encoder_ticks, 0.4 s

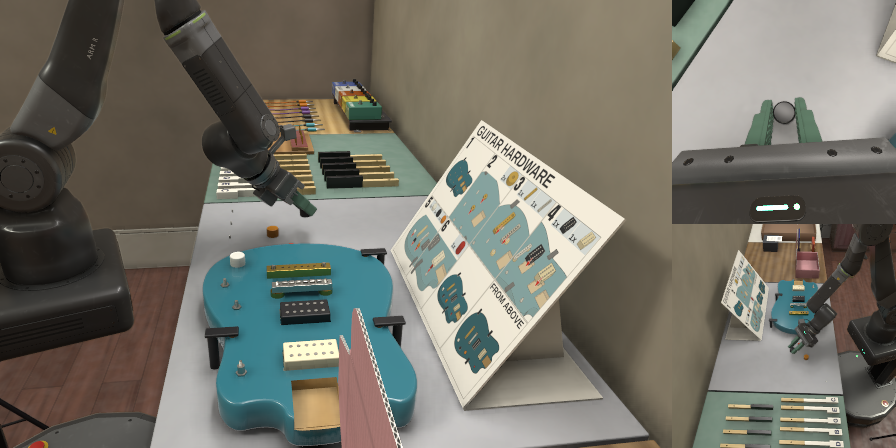R joints 13 37 112 127 19 32, 530 -9 867, 69 10 -72, 18 -98 3, 23. Torso joints 435. Camera 149 -920 1303, 40 81 -43, 90 -44 2
2195,2469,3327,3498,2261,2418,23,435

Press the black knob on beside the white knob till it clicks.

2311,2350,3406,3346,2300,2496,0,435
